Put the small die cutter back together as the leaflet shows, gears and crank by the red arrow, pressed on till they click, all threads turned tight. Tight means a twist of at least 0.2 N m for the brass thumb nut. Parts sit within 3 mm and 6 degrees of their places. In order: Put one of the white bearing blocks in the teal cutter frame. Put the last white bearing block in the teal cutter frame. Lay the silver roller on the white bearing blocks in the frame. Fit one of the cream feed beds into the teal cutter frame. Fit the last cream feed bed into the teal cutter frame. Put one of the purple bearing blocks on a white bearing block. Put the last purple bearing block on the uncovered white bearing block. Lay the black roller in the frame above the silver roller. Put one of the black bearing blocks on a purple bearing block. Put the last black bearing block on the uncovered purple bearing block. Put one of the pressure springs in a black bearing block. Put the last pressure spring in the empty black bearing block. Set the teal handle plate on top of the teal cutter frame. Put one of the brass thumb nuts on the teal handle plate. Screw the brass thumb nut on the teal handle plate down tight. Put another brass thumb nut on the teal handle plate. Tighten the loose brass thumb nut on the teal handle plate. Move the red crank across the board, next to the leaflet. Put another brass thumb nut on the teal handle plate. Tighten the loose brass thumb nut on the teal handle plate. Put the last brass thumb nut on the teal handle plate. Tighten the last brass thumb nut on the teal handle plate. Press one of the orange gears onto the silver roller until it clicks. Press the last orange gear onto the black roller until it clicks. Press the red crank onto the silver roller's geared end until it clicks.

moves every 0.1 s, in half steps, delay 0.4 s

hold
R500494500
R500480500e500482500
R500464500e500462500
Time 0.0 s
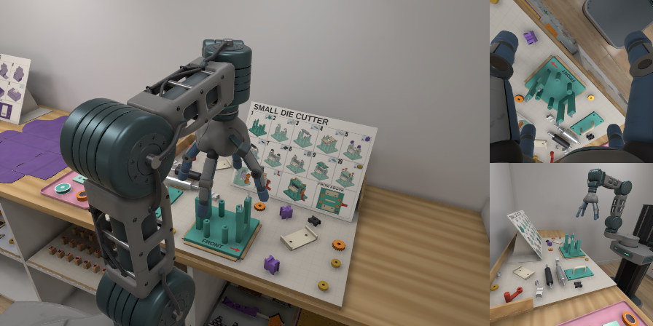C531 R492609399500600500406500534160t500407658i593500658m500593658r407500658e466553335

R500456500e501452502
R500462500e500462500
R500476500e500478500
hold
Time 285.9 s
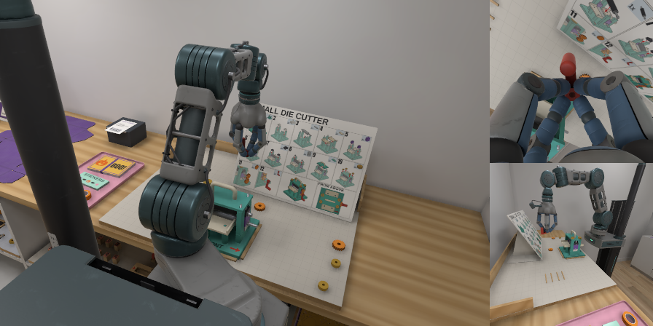C531 R507633478500600500583500445013t500484658i517500657m500516657r485500657e484553411

R581566441503526501500t502518490i469503479m505468478r521503487
R581566441500526500500t502518490i469503479m506468478r521503487
R578566443500524500500t502518490i469503479m506468478r521503487
R567564450500522500500t502518490i468503479m506468479r521503487
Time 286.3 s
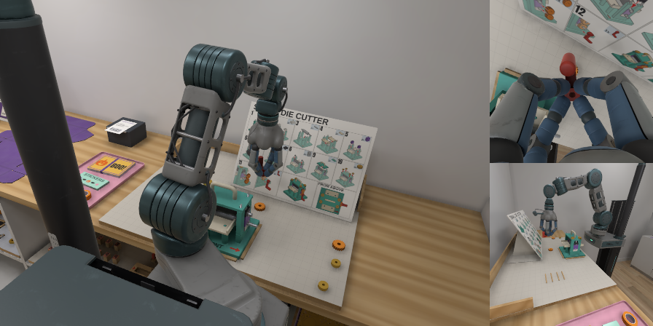C531 R522645467500600501574501432013t500484658i517500657m500516657r485500657e489552408

R555558460502518499500t502518490i469503479m506468479r521503487
R533550477502510499500t502518490i469503480m506468479r521503488
R512542490t502518490i469503480m506468479r521503488e517520508
R502530499t502518490i468503479m506468478r521503487
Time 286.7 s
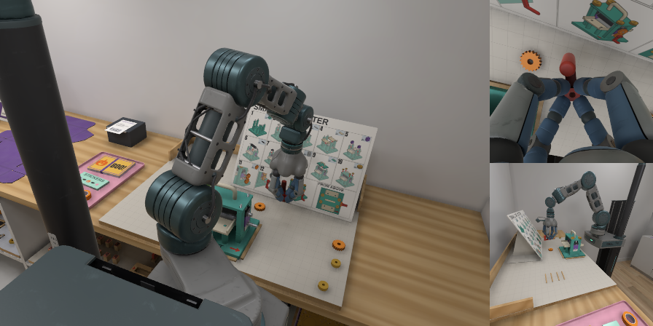C531 R538659455499600502560502420013t500484658i517500657m500516657r485500657e499554408

R498520501t501515492i472502483m503472483r518503490
R500512500t501507497i488501494m502488494r508501496
Rt500499500i501500500m500501500r499500500
Rt500497500i503500500m500503500r497500500
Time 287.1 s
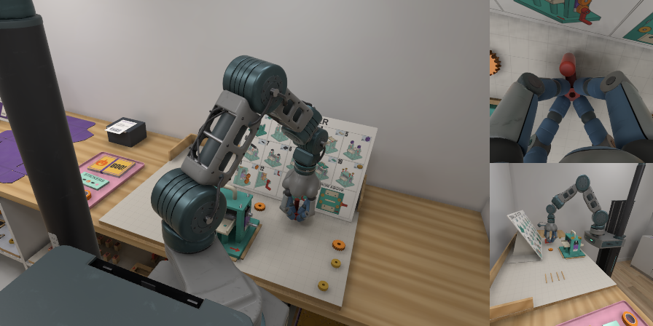C531 R546670450499600503553503415013t500484658i517500657m500516657r485500657e507558410

Rt500495500i504500500m500504500r496500500
Rt500491499i507500499m500507499r492500499
Rt500491499i507500499r494500500
Rt500495500i503500500m500503500
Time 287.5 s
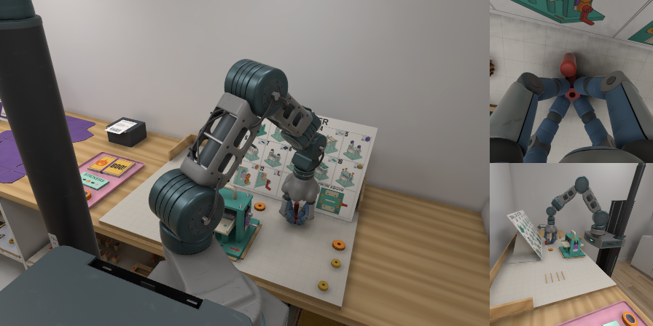C531 R546673450500600503554503416015t500484658i519500658m500518658r484500657e508559411

Rt500500501
Rt500502500i498500500
Ri499500500
hold
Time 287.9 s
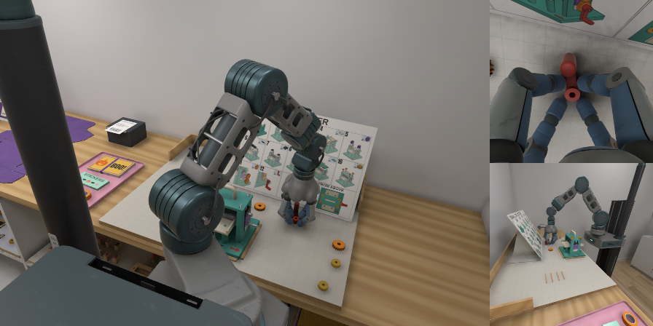C531 R546673450500600503554503416030t500475657i525500657m500524657r477500657e508560411

hold
R500482500
R501466494r499500501
R506460468500502500500
R510468434498504501500
R516480407498506501500
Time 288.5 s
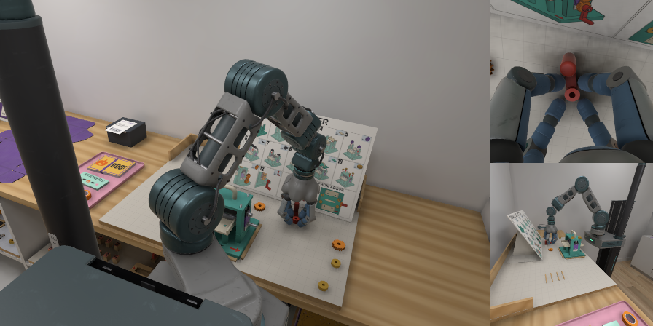C531 R546673450499600503554503416030t500476657i525500657m500525658r476500657e508559411

R518492391498506501500
R519496385497506499500
R519498385497508499500
R519498385497508499500
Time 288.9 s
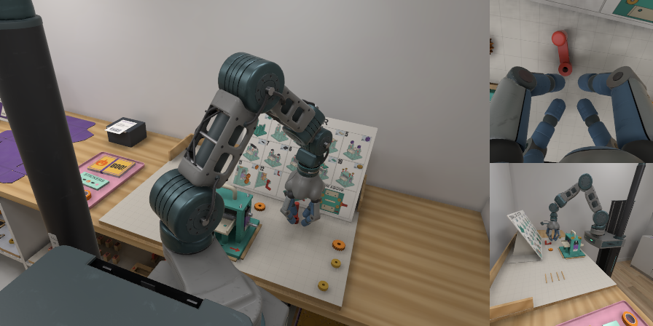C531 R547666441500600503552503415030t500476657i525500657m500525658r475500658e505555405

R520498383497506499500
R519498388497506499500
R517498397497506502500e503498467
R513498420497506502500
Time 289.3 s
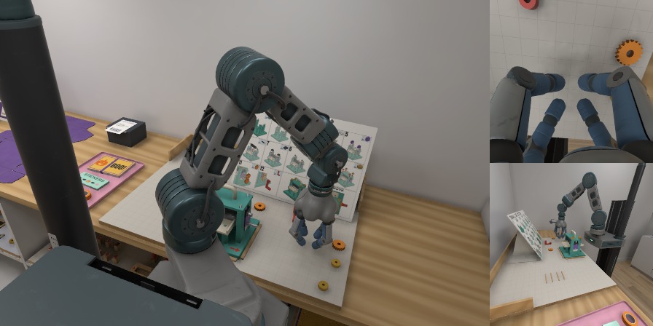C531 R551665417500600502547502412030t500476657i525500657m500525658r475500658e504550395

R509498447
R505500475
hold
hold
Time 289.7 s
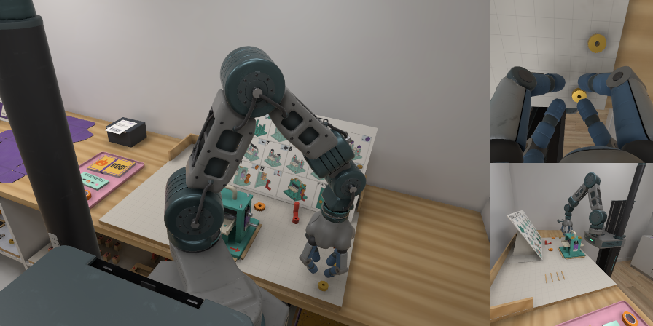C531 R555664394500600501544501410030t500476657i525500657m500525658r475500658e504548387

R500500500
R500500500
R500508500
R499526498
R499536498
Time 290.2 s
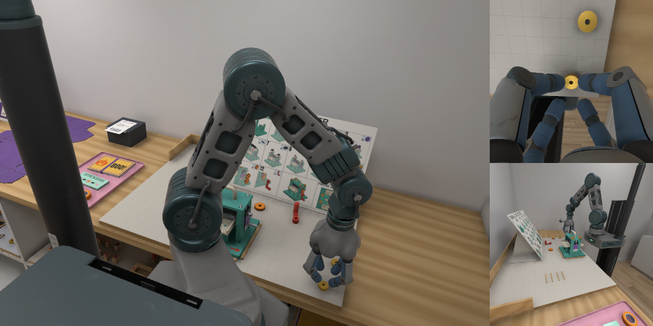C531 R556664389500600500543500410030t500476657i525500657m500525658r475500658e505549385

R499532498
R500526500
R500524500
R500516500
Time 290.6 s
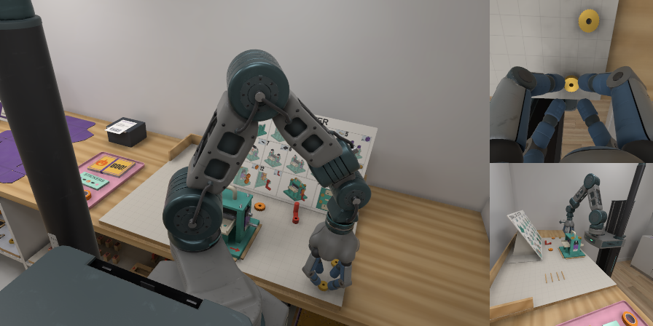C531 R556668389500600500543500410030t500476657i525500657m500525658r475500658e506549385

hold
R500502500
R500502500t500504500i496500500m500495500r506500500
hold
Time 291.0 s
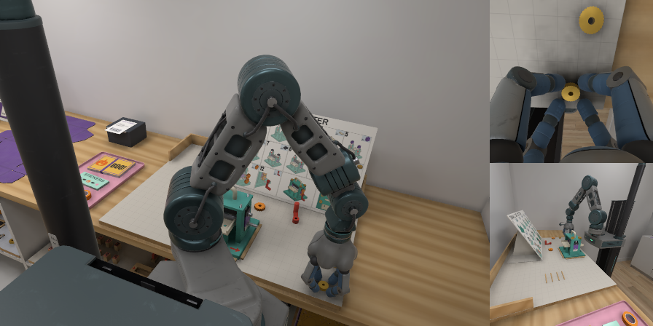C531 R556673389500600500543500410030t500476657i525500657m500525658r475500658e511551386

Rt500504500i496500500m500494499
Rt500504500i495500500m500496500r506500499
Rt500502499i497500498m500496498r506500497
Rt500506497i490500495m500489495r513500494
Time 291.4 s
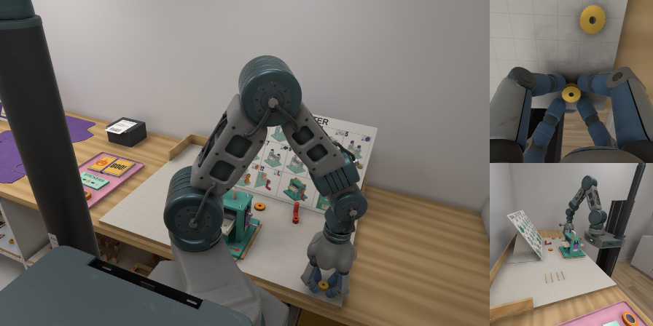C531 R556673389499600500543500410026t500478657i523500657m500523658r476500658e512552386

Rt500509494i485500492m500484491r516500491
Rt500510495m500484492
R500496500i484500492m500483492r515500493
R500488500m500483492
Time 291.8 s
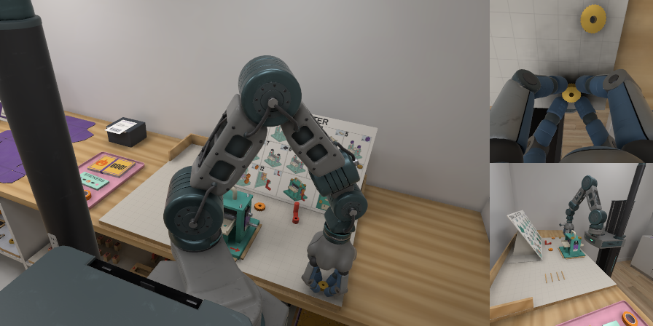C531 R556674389499600500543500410021t500480657i521500657m500520658r480500658e512552386

R500476500i483500491
R500462500t500510495
R500458500
R500464500
